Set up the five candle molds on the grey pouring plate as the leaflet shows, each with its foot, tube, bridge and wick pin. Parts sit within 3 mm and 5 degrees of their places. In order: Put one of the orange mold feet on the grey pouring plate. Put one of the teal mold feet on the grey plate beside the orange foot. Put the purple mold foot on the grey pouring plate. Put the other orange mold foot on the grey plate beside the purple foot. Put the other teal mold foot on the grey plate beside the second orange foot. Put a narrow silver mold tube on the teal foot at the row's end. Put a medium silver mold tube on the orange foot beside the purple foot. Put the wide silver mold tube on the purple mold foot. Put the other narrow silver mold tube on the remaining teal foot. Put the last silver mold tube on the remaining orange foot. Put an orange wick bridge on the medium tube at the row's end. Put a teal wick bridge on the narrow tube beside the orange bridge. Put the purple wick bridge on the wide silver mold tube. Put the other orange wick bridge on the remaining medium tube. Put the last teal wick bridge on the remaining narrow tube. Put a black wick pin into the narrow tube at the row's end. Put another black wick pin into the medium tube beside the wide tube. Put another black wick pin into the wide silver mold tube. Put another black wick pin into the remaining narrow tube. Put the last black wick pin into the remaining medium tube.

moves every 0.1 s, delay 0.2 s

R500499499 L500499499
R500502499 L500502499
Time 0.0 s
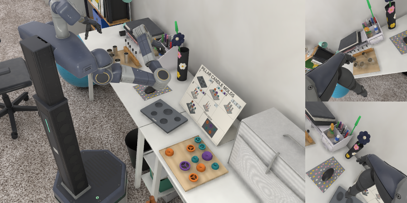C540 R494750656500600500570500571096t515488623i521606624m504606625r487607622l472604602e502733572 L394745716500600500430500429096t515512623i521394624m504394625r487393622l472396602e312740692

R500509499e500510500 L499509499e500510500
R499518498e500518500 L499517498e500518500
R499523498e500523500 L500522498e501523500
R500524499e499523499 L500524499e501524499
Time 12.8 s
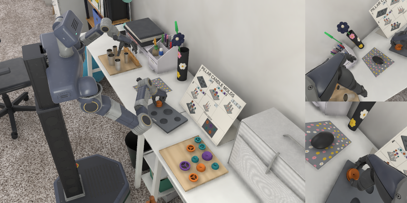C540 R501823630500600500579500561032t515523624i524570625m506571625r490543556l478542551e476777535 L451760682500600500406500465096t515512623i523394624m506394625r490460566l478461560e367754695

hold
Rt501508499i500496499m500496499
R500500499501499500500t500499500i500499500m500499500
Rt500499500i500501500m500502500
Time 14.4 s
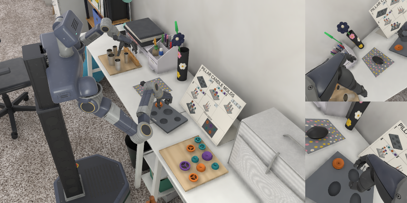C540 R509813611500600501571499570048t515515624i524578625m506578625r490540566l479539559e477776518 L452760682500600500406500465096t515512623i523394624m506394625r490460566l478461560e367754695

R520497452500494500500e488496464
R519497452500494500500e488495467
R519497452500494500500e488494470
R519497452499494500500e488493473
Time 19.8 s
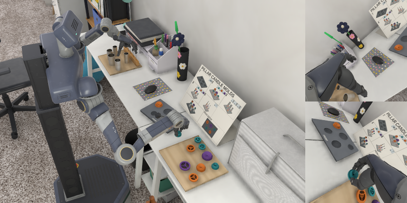C540 R524811558500600499540501592023t515527624i524565625m506566625r490542557l478541551e461772482 L452760682500600500406500465096t515512623i523394624m506394625r490460566l478461560e367754695

R474497543e511505516
R473497543500501500500e512504519
R473497542e514503522
R474497542e515503524
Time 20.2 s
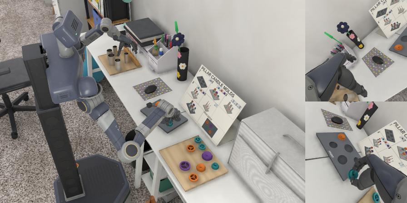C540 R514810575500600500540500592023t515527624i524565625m506566625r490542556l478542551e464774487 L452760682500600500406500465096t515512623i523394624m506394625r490460566l478461560e367754695

R474497543e515503528
R474498542e514503530
R475500539501501499500e512503530
R478503534e509503528
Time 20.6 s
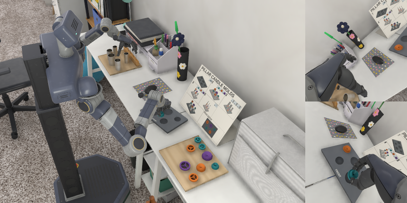C540 R502809595500600499540501591023t515527624i524565625m506566625r490542556l478542551e471775498 L452760682500600500406500465096t515512623i523394624m506394625r490460566l478461560e367754694

R486508521
R494512508
R498509501
hold
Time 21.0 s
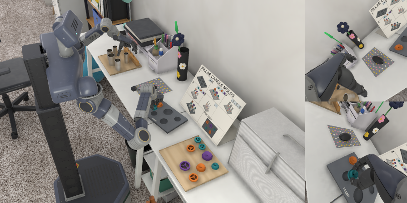C540 R493812610500600500541500591023t515527624i524565625m506566625r490542556l478542551e474777510 L451760682500600500406500465096t515512623i523394624m506394625r490460566l478461560e367754695

hold
R500499499
R500501499
R500507499
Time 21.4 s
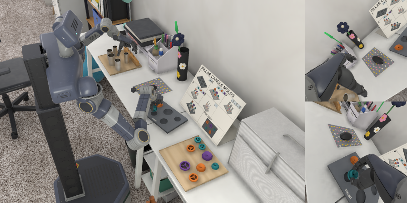C540 R493813610500600500541500591023t515527624i524565625m506566625r490542556l478542551e473778510 L451760682500600500406500465096t515512623i523394624m506394625r490460566l478461560e367754695

R500514499500500501500
R501517499
R500516499
R500512499
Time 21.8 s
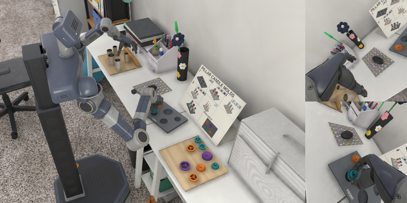C540 R493819610499600500541501591023t515527624i524565625m506566625r490542556l478542551e471780509 L451760682500600500406500465096t515512623i523394624m506394625r490460566l478461560e367754695

R499509499
R499505499
hold
hold
